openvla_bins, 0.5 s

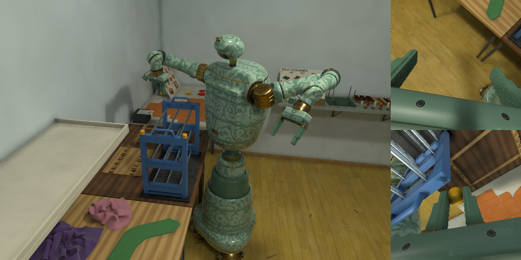R -199 -222 1736, 11 78 62, -83 -27 49, 21. L 355 28 1193, -52 85 2, -43 -28 86, 110. Base. Camera 1004, 2 -89 -46

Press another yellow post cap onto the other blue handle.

137 136 120 130 139 133 0 128 128 128 128 128 128 255 128 128 128
